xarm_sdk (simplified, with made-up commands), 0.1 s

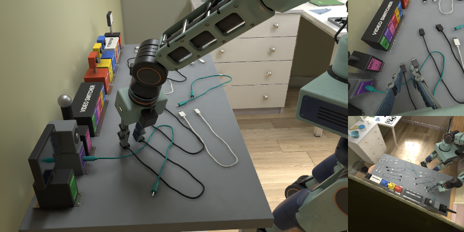R 399 418 843, 49 -10 -87, -21 -98 0, 25. Base. Camera -175 813 1313, 62 -59 -51, -70 -71 -2
arm.set_servo_cartesian([399.2, 418.0, 843.1, -179.8, -29.9, -12.1])
arm.set_gripper_position(157)
base.move(0.0, 0.0, 0.0)

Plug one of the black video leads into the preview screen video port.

arm.set_servo_cartesian([408.7, 422.9, 836.1, -179.8, -29.8, -12.2])
